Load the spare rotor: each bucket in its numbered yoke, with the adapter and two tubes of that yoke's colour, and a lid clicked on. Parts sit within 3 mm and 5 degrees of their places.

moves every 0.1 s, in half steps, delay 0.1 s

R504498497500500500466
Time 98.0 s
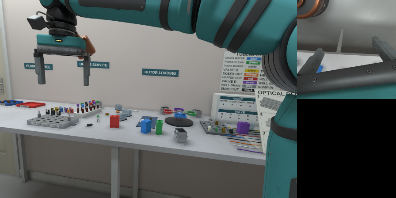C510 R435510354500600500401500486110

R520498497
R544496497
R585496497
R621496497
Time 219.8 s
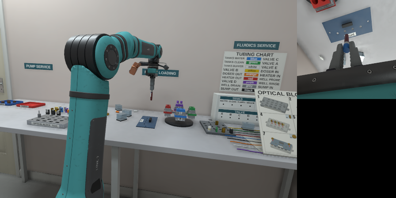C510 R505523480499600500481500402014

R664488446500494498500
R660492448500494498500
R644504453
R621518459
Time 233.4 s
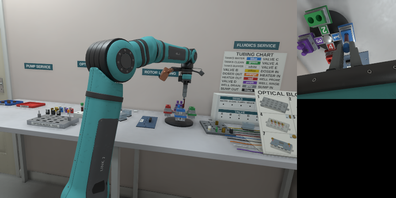C510 R551529466500600500485500401014

hold
hold
hold
R497512496
R497528496
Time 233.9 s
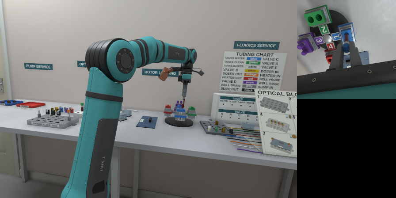C510 R551529466500600500485500401014

R498546498
R498558498
R498564498
R497564496
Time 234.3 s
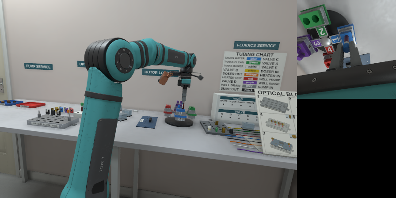C510 R551536466500600500485500401014

R497554496
R500540498
R500522498
R500508498
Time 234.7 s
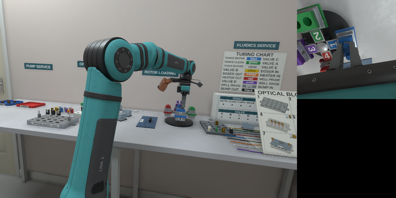C510 R551546466500600500485500401014

hold
hold
R498498498500500500516
hold
hold
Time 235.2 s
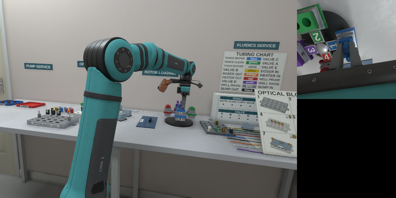C510 R551547466500600500485500401022

hold
R497492496
R497472496
R494448499
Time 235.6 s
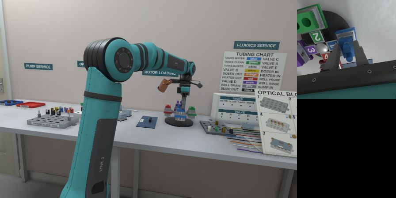C510 R551547466500600500485500401030

R476432502
R451430508500502500500
R409446514
R374468522500504500500
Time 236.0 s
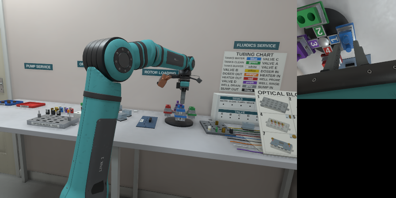C510 R548538467500600500485500401030

R348488526500504500500
R336500528500506500500
R332504529502506500500
R332508529502506502500
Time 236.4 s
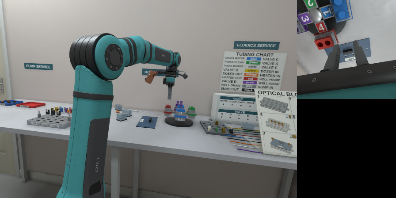C510 R526535471500600499482499402030

R332508529502506502500
R332508529500508502500
R330508529500508502500
R330508529500508502500
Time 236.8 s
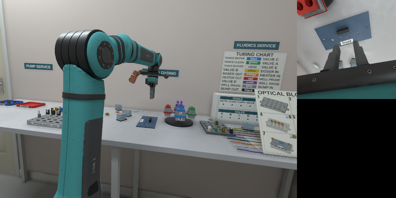C510 R500536476500600500479500402030

R330508529500508502500
R331508531500508502500
R331508531500508502500
R331508531502508502500
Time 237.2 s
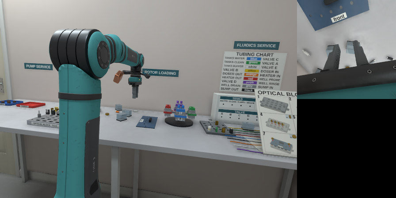C510 R472538481500600499474500403030

R330508529502508502500
R330508529
R331508531500506502500
R333508531500506502500
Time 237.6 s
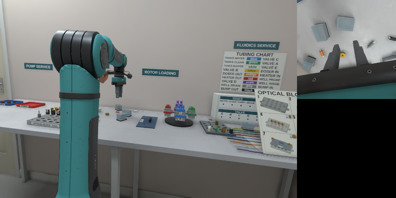C510 R449539485500600500470500405030

R333508531500508502500
R333508531500508502500
R331508531
R333510531500506500500
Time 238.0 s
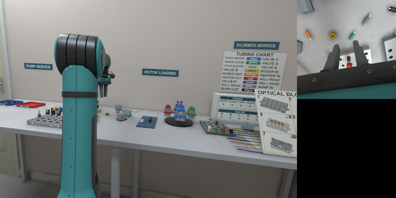C510 R419541491500600500466500406030

R339514530
R352520525500504502500
R386532520500504502500
R421538515
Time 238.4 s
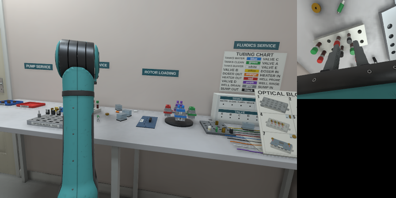C510 R392543496501600500464500407030

R459532509
hold
hold
hold
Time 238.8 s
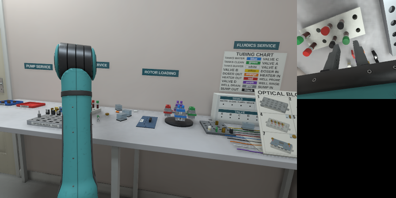C510 R382548498501600500462500407030

hold
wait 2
R506498497
hold
hold
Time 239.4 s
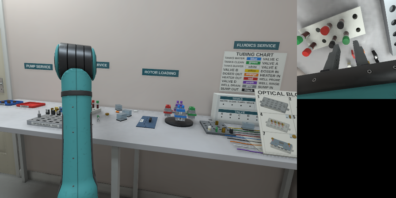C510 R382549498500600500462500407030

hold
R502498500
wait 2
R502524500
R502550500
R502558500
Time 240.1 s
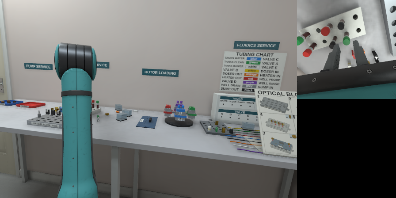C510 R382549498500600500462500407030

R502546498
hold
R502508498
hold
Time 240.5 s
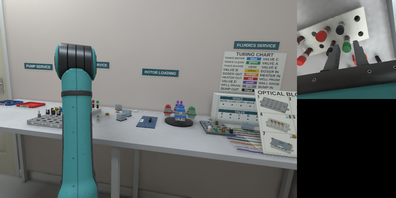C510 R382558498500600500462500407030

hold
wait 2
R502498498500500500485
hold
hold
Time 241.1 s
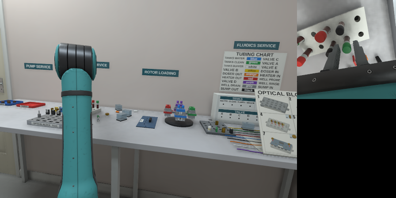C510 R382558498500600500462500407030

hold
R502482498
R502458498
R502420498
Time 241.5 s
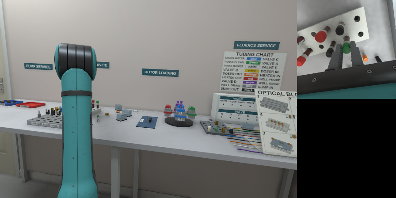C510 R382557498500600500462500407018

R502384498
R514370498500502500500
R534378497500506500500
R572406495500512500500
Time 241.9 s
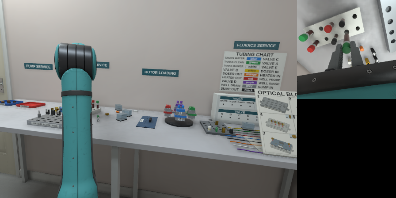C510 R383540498500600500462500407018

R614436490500518500500
R650460488500524500500
R670476485500528500500
R676484486502530500500
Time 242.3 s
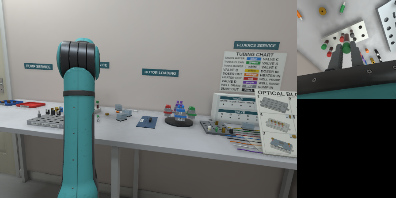C510 R401530497500600500453500412018

R678488486502532500500
R678488486500536498500
R680488486500538498500
R680488486500540498500
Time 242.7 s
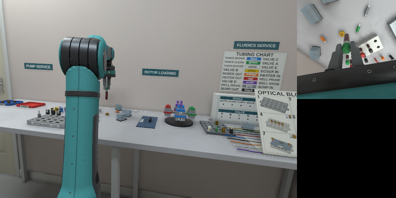C510 R429528495499600500437500422018

R680490488500540498500
R678488486500542498500
R678488486500542498500
R678488486502544498500
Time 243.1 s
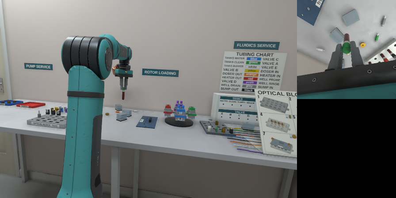C510 R458527493499600500421499439018

R678488486502544498500
R678490486500544498500
R678490486500542498500
R678490488500542498500
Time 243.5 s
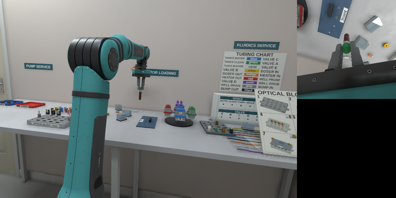C510 R487525491499600500409499460018

R678488488500542498500
R678488486500540498500
R678488486500540498500
R678488486500538498500
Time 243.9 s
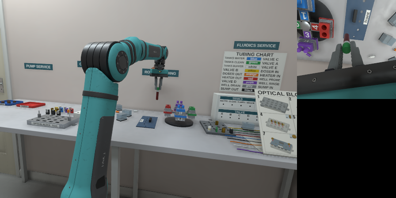C510 R512523490499600500402499479018

R678488486500536498500
R678490486500532498500
R678490486500530498500
R668498488500526498500
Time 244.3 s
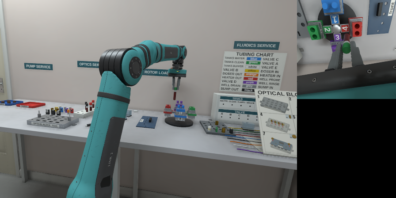C510 R541522488499600500400499499018

R650510488500522498500
R616528492500516498500
R572546493500510498500
R534546497
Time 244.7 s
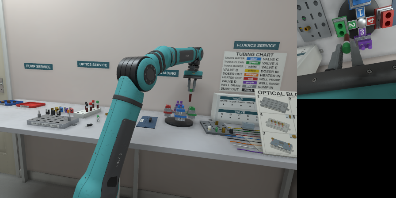C510 R568524486499600500401499514018

R510530496500502498500
hold
hold
hold
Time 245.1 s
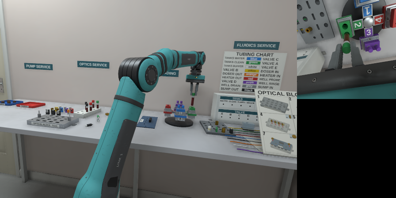C510 R571529486499600500401500515018

hold
hold
hold
R496496499
R493496497
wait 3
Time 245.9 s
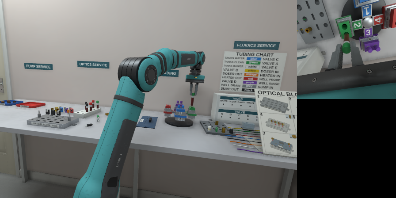C510 R570529486500600500401500515018

hold
R500502498
R500506498
R500516498
R499524496
R497538496
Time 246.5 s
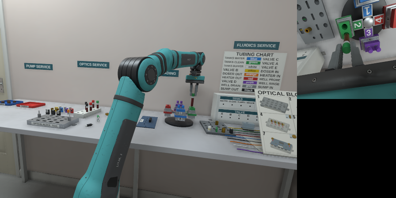C510 R570531486500600500401500515018

R497552496
R498562498
R498564498
R500554498
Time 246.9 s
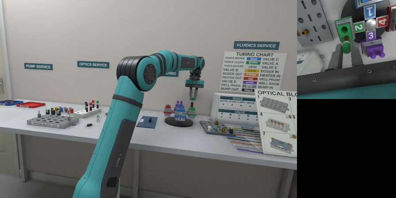C510 R570539486500600500401500515018

R498540498
R497522496
hold
hold
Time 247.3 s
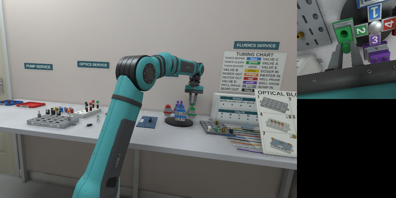C510 R570547486500600500401500515018

hold
R500498498
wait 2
R498498498500500500512
hold
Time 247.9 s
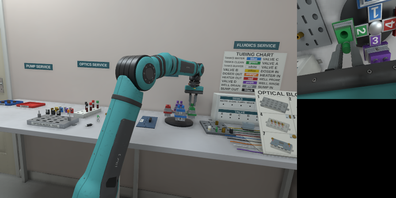C510 R570547486500600500401500515019

hold
hold
R500492498
R500472498
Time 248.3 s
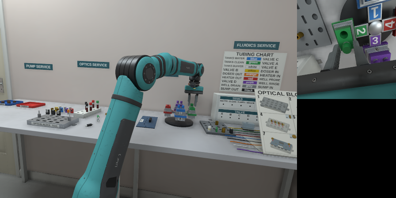C510 R570547486500600500401500515030

R496448499
R474430502
R447428508500502500500
R406446519
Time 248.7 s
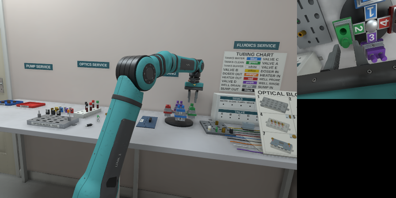C510 R570541486500600500401500515030

R373468526500504500500
R347488532500504500500
R335500534500506500500
R331504535502506500500
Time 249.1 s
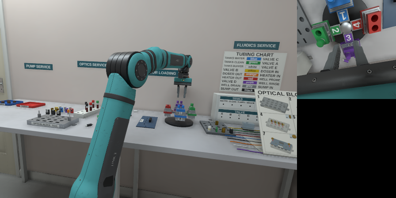C510 R549535491500600499401500517030

R331506535502506500500
R331506535502508500500
R331506535500508500500
R331506535500508502500
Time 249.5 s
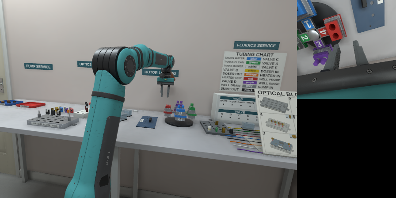C510 R522536497501600500402501521030

R331506535500508502500
R331506535500508502500
R331506535500508500500
R331506535500508500500
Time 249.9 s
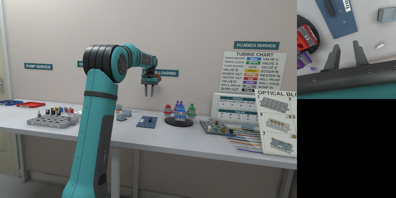C510 R495538503500600499403501525030

R331506535502508502500
R331506535502508502500
R332506537
R330506537500506502500
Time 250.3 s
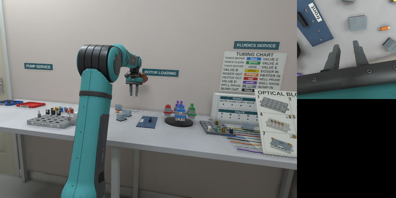C510 R468539509501600500405501530030

R330508537500506502500
R332508537500508502500
R331508535500508500500
R331506535
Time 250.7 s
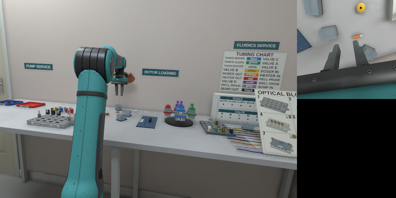C510 R440541515501600500406501533030

R333510535500506500500
R340512536
R353520531500504502500
R384530524500504502500
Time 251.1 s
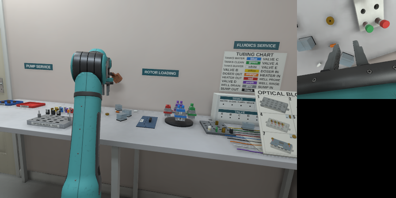C510 R413543521501600500407501536030

R422536516
R459530507
hold
hold
